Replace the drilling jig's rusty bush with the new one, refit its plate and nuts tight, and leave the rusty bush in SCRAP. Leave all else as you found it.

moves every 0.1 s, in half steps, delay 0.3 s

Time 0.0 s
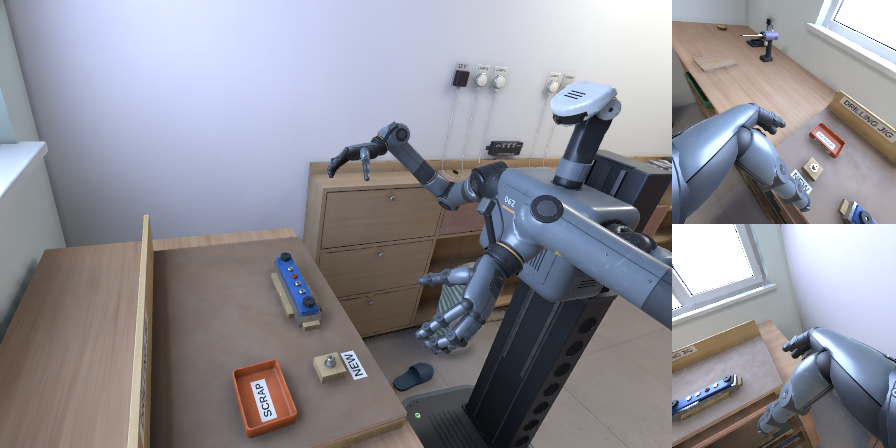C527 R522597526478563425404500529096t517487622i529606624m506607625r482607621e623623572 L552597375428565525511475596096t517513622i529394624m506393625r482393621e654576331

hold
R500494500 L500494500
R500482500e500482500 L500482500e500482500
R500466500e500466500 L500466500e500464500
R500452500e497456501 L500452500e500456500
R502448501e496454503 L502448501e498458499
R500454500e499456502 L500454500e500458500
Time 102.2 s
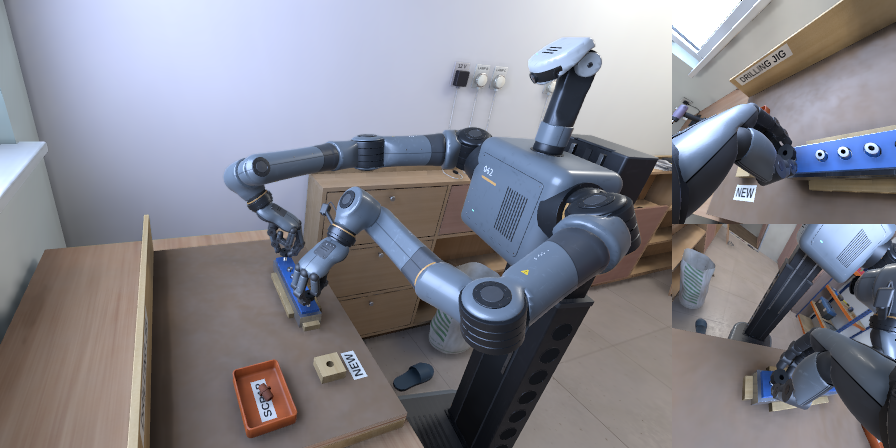C527 R482630460503600501599497486020t517528623i525566625m506564624r486543557e531571502 L501629416498600501567501575020t517472624i525435625m506436624r486457556e572588359

hold
R498504499 L500504500
R498506499 L500506500
R501508498 L500508500
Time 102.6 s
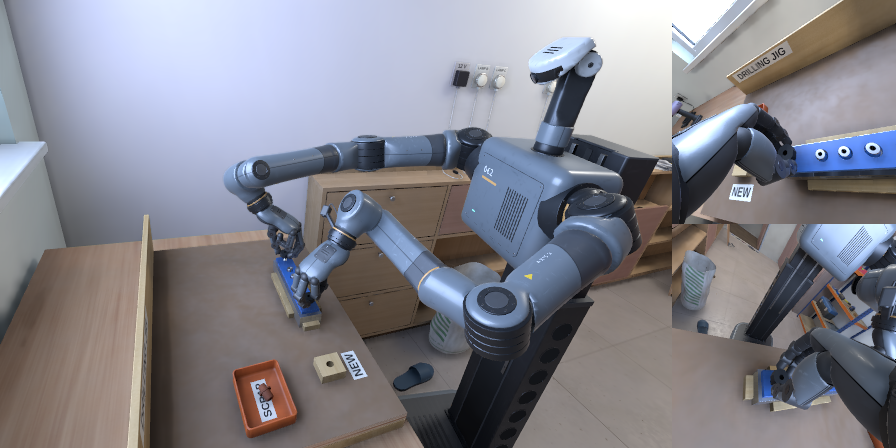C527 R483631460503600502599498486020t517528623i525566625m506564624r486543557e531571501 L501630416497600503567499575020t517472624i525435625m506436624r486457556e573588359

R502508501 L500508500
R500504500t501511497
Rt501513497i499492498m500497499 L500500500t501488497m500504499
Rt501514496i499491498m500496499
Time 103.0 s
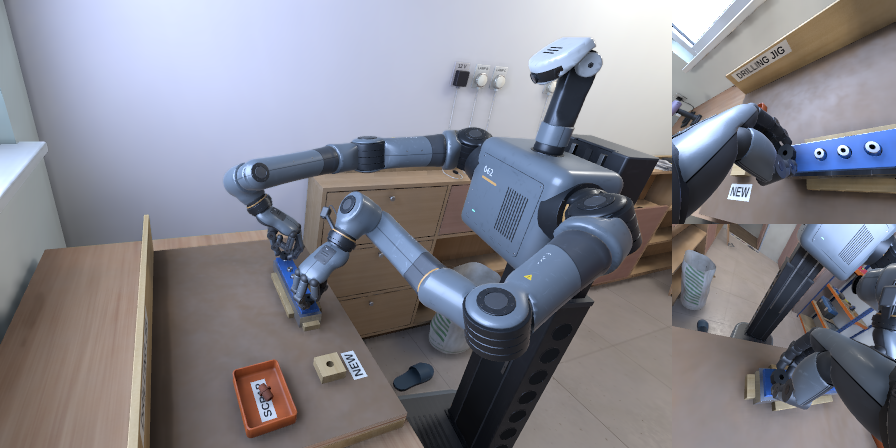C527 R482632460503600502599498486020t517529623i525566625m506564624r486543557e531572500 L501631415497600503567499575020t517472623i525435625m506436624r486457556e573589359

Rt501515496
R500502500500518500500t501513496 L500502500500518500500t500489497i500507498
R502502501500552500500t501512497 L500504500500550500500t500490498m500503499
R502502501498582499500 L500506500502580501500t501490498i500506499e540474439
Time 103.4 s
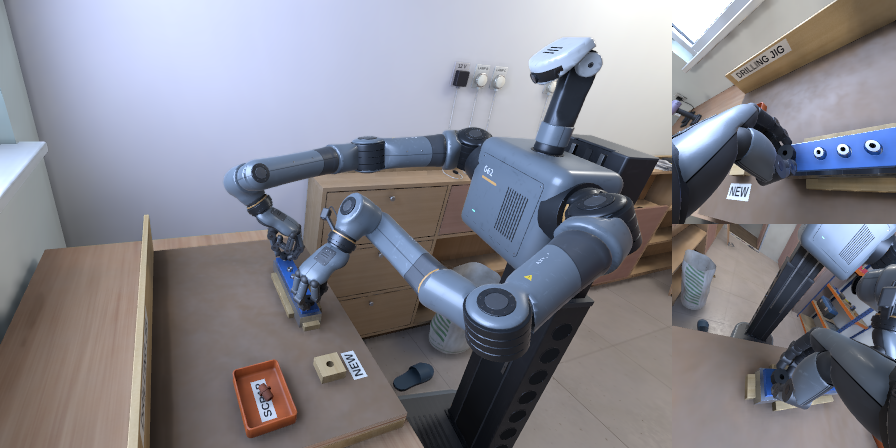C527 R482633460503600502599498486020t517529623i525566625m506564624r486543557e531572500 L501632415497600503567499575020t517472623i525435625m506436624r486457556e573589359

R500502500498604499500t502512497i499492498m500497499 L499506502503602499500m500504499
R500502500498614499500t502512497e531506635 L499506502503614499500t502488497i500506499
R500500500498616499500 L500506500503618499500t502487497i500507498
R500502500498608499500 L499506502503608499500e523446467
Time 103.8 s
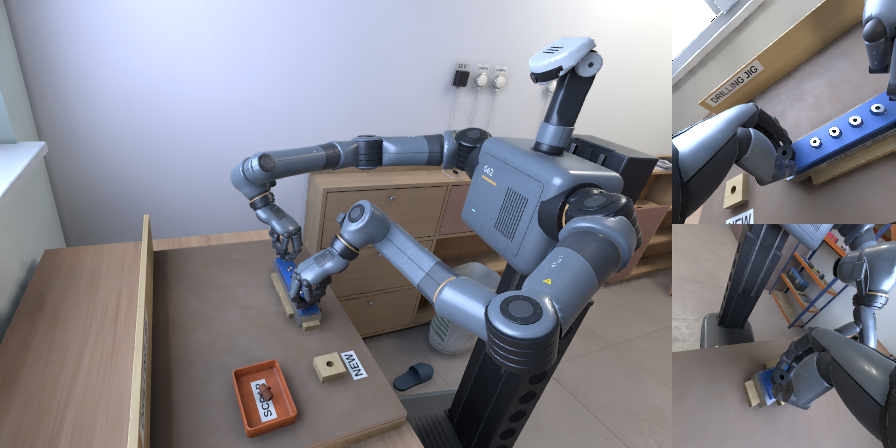C527 R483633460503600501583498444020t516529623i525566625m506564624r486543557e532574512 L501632415499600504592499539020t516472624i525435625m506436624r486457556e578586351

R500502500496594498500 L499506502503594499500
R500502500498584499500 L500506500503584499500
R500502500498580499500t502511497i500493498e529470550 L500508500503580499500
R500502500498576499500 L498508499501576498500
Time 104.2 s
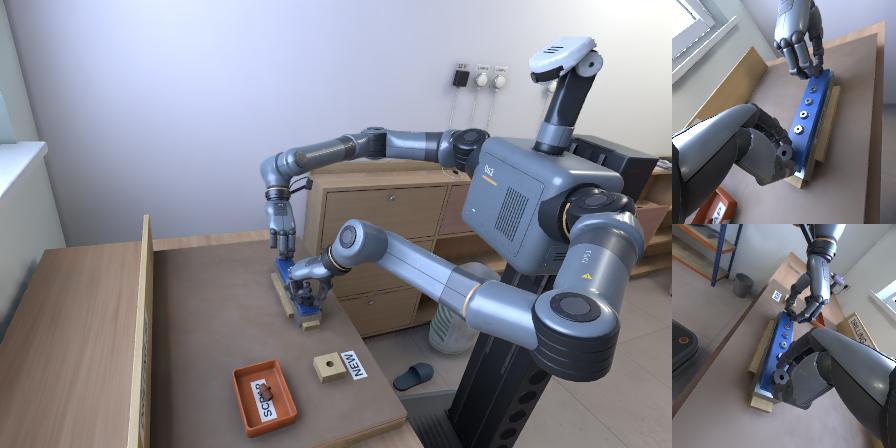C527 R483633460502600499515499401020t516528623i525566625m506564624r486543557e540573539 L501632415503600503591498458020t516472624i525436625m506436624r486457556e586576340

R501502498498574499500e522496528 L500508500501574498500
R501502498498578499500e524544520 L499506502501578498500e460508536
R499502497500582500500e523586507 L499506502501584498500
R499504497500590500500e515594487 L499508502501590498500
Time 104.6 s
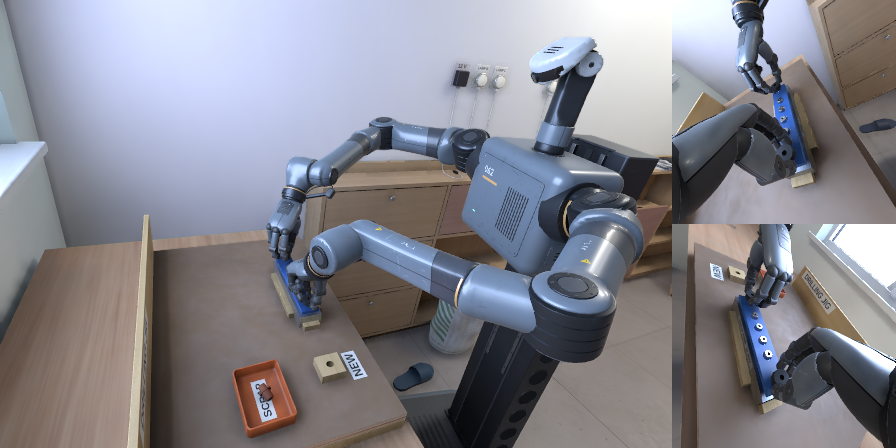C527 R483633460501600498456498410020t516529623i525566625m506565624r486543557e547568550 L501632415504600501551499414020t516472624i525435625m506436624r486457556e582570342

R498504499500602500500 L499508502501602498500
R498504499500610500500 L499508502502610496500
R498504499500604500500 L499508502502602496500
R498504499501588498500 L499508502501586498500e456492592
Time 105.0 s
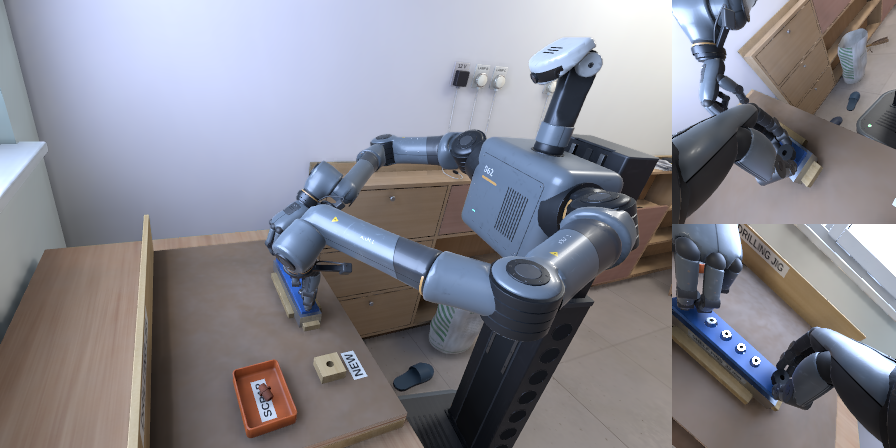C527 R484633460499600497411498455020t516529623i525566625m506565624r486543557e551582552 L501632415504600498489499401020t517472624i525435625m506436624r486457556e573572352

R498502499503554499500 L502506501498554499500
hold
L500506500499504497500
Rt503509498i500494498m500498499
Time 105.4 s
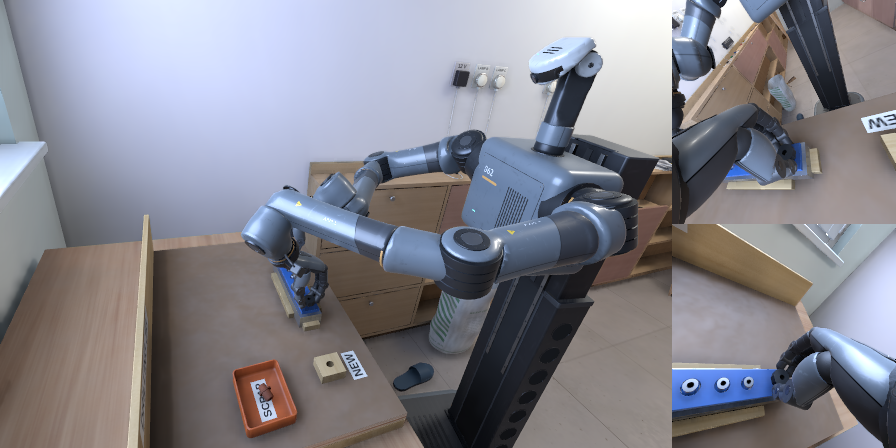C527 R484633459497600497402498522020t516529623i525566625m506565624r486543557e547593540 L501632416503600497428500431020t517472624i525435625m506436624r486457556e561573372

Rt503507499
hold
hold
Rt501504499i500497499m500499500 L502504501t501493498i500504499m500502499
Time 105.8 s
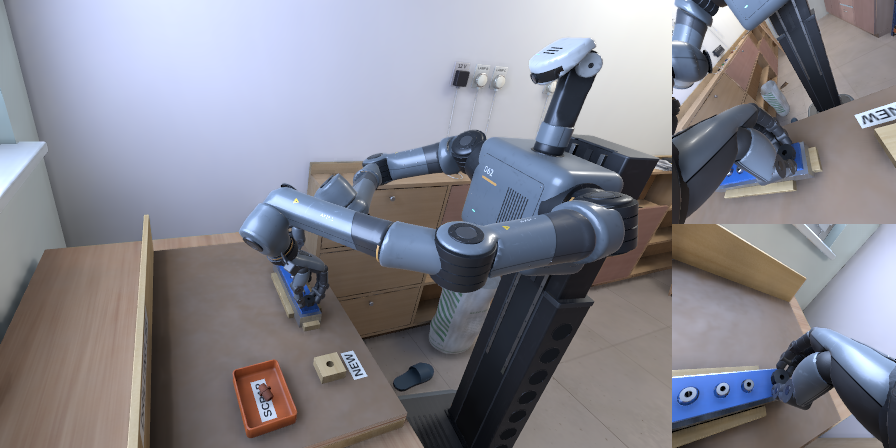C527 R483633459497600498403497526020t517529623i525566625m506565624r486543557e546594537 L501632416503600496425500434020t517472624i525435625m506436624r486457556e559572375

Rt500501500i500499500m500500501 L500502500t500499500i500501500m500501500
Rt500499500i500501500m500501500 L500502500500498500500t500501500i500499500m500499500
Rt500499500i500502500m500502500 L500500500t500502500i500498500m500498500
R498504499t500498500i500503500m500503500 Lt500502500i500498500m500497500
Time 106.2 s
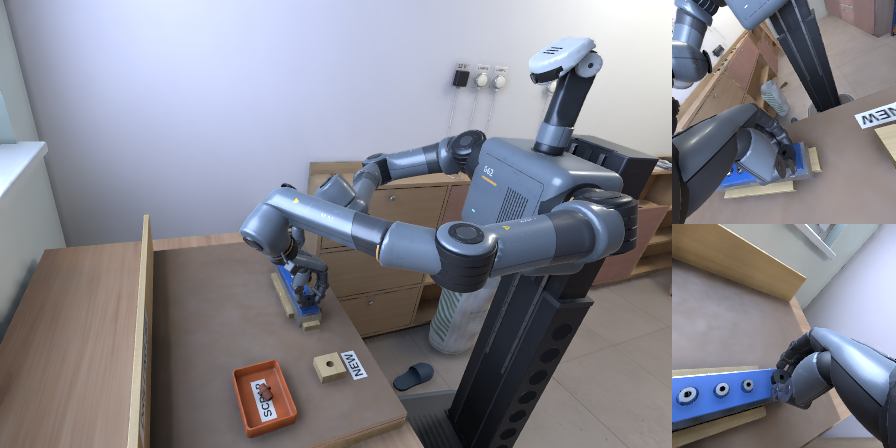C527 R483633459497600499403497526021t517528624i525566624m506565624r486543557e546594537 L501632416503600496425500434021t517472624i525435625m506436624r486457556e559572375

R498502499500494500500t500498500i500503500m500503500 L500500500500494500500t500502500i500497500m500497500
R498500499502466496500t500496500i500503500m500504500 L502500501503466504500t500504500i500495500m500494500r500501503
R500498500504434495500t500497500e512466548 L503498499505434507500t500503500r500501505
R502498501504408497500 L504498497504408506500i500498500m500497500r500501505
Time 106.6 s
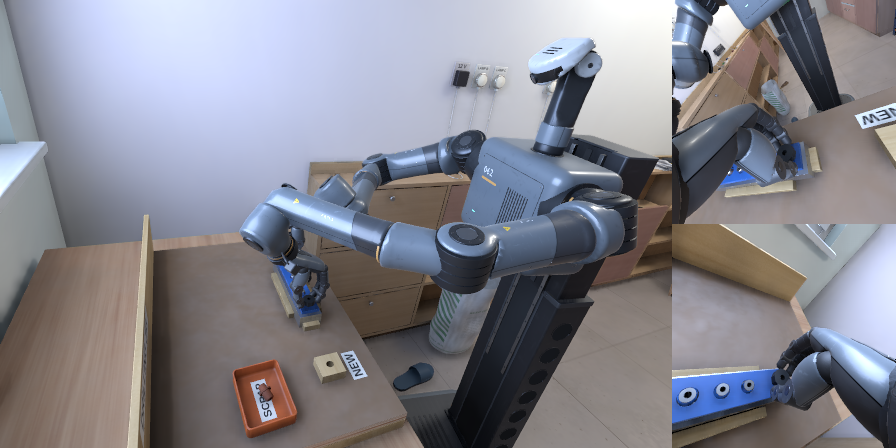C527 R483633459497600499403497525026t517525624i525569624m506567624r486543557e546594537 L501632416503600496426500433025t517475624i525432625m506434625r486457556e560572375

R503498499501392498500 L503498499501392503500r500501505e566494399
R502498501500388500500r500499505e513440546 L502498501502390501500r500501505
R500498500497394501500m500501500e497412530 L502498501502396501500r500501505
R499498502497404501500r500499505e483408507 L500500500500404500500
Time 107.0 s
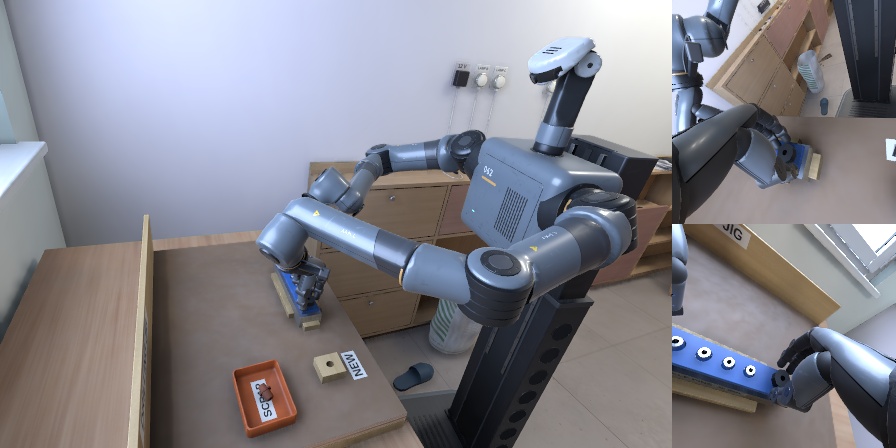C527 R483633459501600501404501471032t517522624i526571624m506570624r486543557e548588545 L501632415501600498471499404033t517478624i526428625m506429625r487458561e567574359

R496496503497416501500r500499505 L500498500499414502500r500501502
R497496501500420500500r500499505 L502498501501418503500e535508473
R500498500500416500500 L502500505502418501500e535558481
R501498498498412499500e467510449 L501500503501414503500e525572494
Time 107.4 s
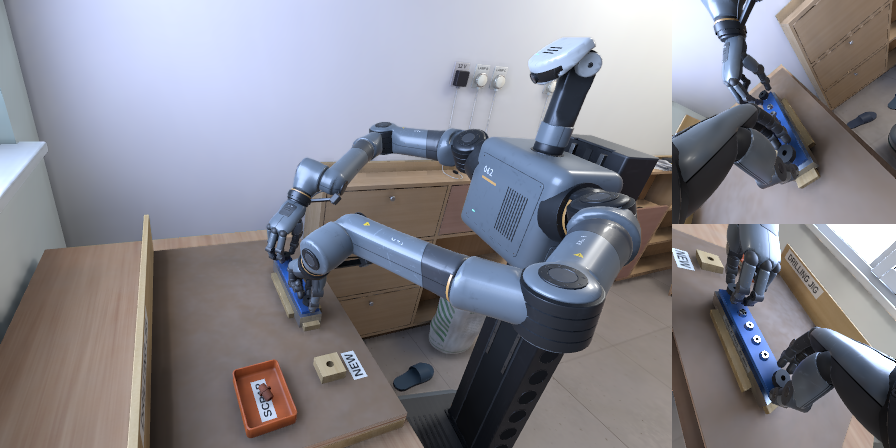C527 R483633460500600501450501413032t517522624i526571624m506571624r487541562e548572551 L501632415502600498545498411033t517478624i526429625m506429625r487459566e580568344

R501500498498406499500 L500500500499406502500
R498498499500396500500 L497498501497396501500
R500500500502388501500 L497498501497388501500
R500500500502384501500e458500376 L497498501497384501500
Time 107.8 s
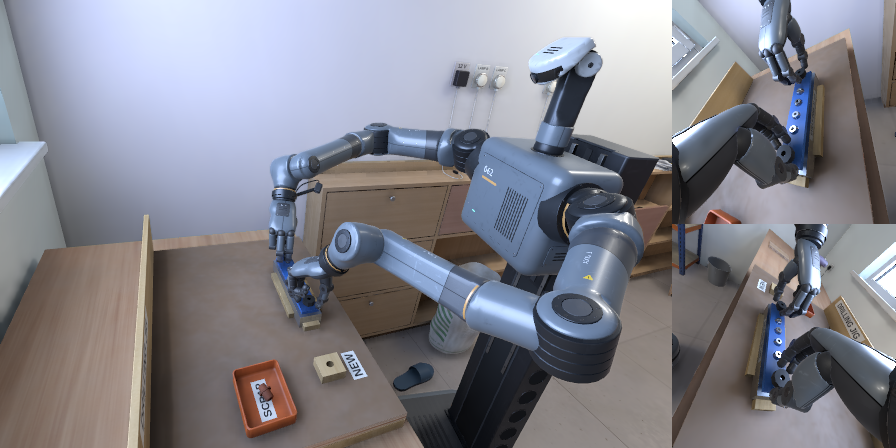C527 R483633460500600500512500401032t517522624i526571624m506571624r487540566e543571544 L501632416501600500589499455033t517478624i526429625m506429625r487460567e586576340

R500502500502388501500t500501500 L498500499497386501500t500499500i500502500
R500500500502400501500t500505499i500498500m500499500 L500498500497400501500t500495499i500504499m500502499r500500499e449528575
R501500503504424500500t500504500i500497500m500497500 L502498501497422501500t500496500i500505500m500503500r500499500
R501498503504458502500t500505500i500496500m500496500 L502498501496458500500t500495500i499506500m500505500r500499500
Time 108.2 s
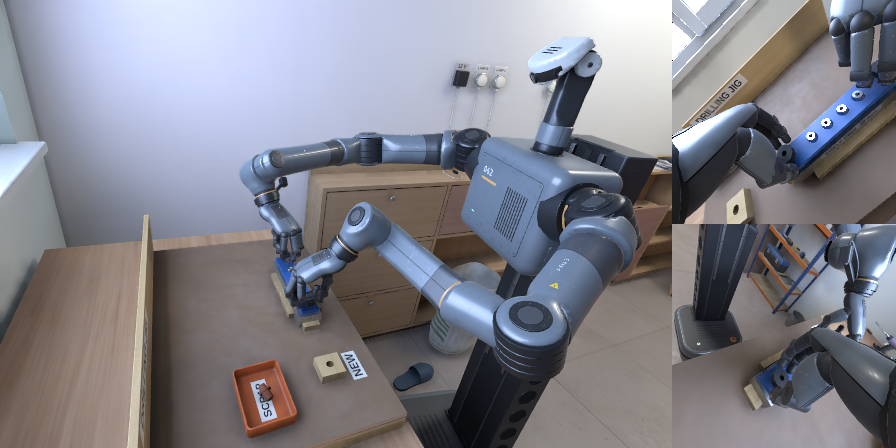C527 R483633460500600499582500443032t517522624i526571624m506571624r487540566e533574522 L501632416501600501593498537033t517478624i526429625m506429625r487460567e580586349

Rt500504500i500496500m500496500
Rt500499500i500496500m500496500 Lt500501500i500502500m500505500
Rt501502499i500501500m500501500 Lt500498499i500503499m500500499r500501500
Rt501506498i500499499m500499499r500500498 Lt501493498i500505498m500501499r500500498
